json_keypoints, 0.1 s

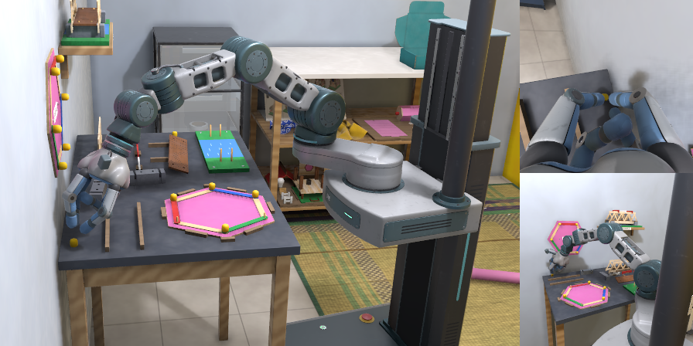R 794 71 826, 50 24 -83, 44 -90 0, 19, tips 0 -18 157, 20 0 157, 0 20 158, 24 0 98. Camera 903 1321 1442, -34 -86 -38, -93 35 4
{"arm": {"points": [734.0, 41.6, 926.0, 785.7, 88.3, 826.4, 802.8, 53.2, 826.4], "thumb": [0.0, -17.9, 157.4], "index": [19.6, 0.0, 157.4], "middle": [0.0, 20.2, 158.0], "ring": [23.5, 0.0, 98.3]}}

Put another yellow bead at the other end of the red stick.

{"arm": {"points": [734.7, 43.8, 923.2, 786.9, 89.8, 823.5, 803.9, 54.6, 823.8], "thumb": [0.0, -17.2, 157.5], "index": [19.8, 0.0, 156.9], "middle": [0.0, 20.3, 158.0], "ring": [23.4, 0.0, 98.3]}}
